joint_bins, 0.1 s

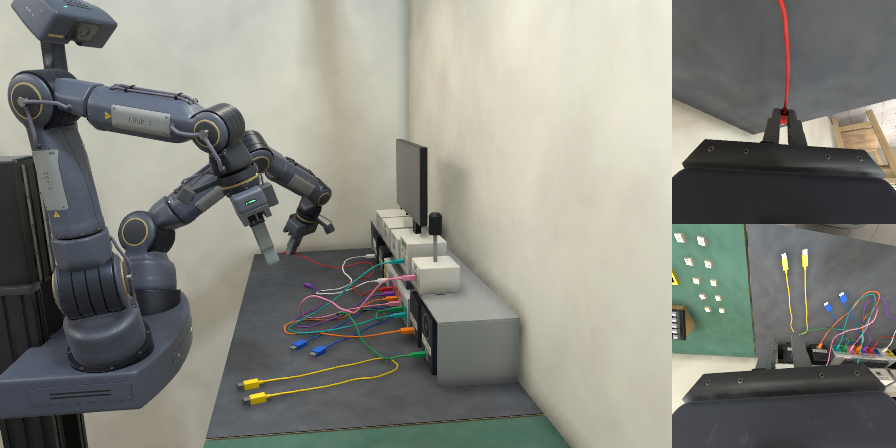R joints -104 17 -122 103 5 65 -34, 397 -308 274, 30 6 -95, -21 98 0, 20. L joints -15 58 -71 80 9 67 103, 420 485 67, -39 31 -87, -62 -79 0, 10. Torso joints 455. Base. Camera 448 -1214 521, 7 97 -22, 100 -8 -4

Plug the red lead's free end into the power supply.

128 128 128 128 128 128 128 46 122 126 130 132 122 117 116 0 128 128 128 128
